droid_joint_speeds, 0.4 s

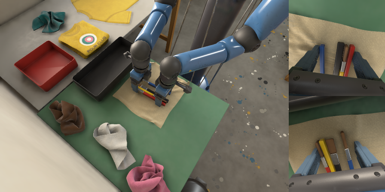R joints -17 0 95 0 -95 -74, 422 -112 817, 0 0 -100, -100 -2 0, 82. L joints -31 6 88 0 -94 -58, 417 17 817, -1 0 -100, 100 2 -1, 82. Torso joints 748. Base. Camera 763 158 1503, -38 -28 -88, -60 80 1

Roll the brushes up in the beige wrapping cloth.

[0.00, -0.01, 0.01, 0.00, 0.00, 0.03, 0.19, 0.00, 0.01, -0.01, 0.00, 0.00, -0.04, 0.20, 0.000, 0.000, 0.000, 0.000]
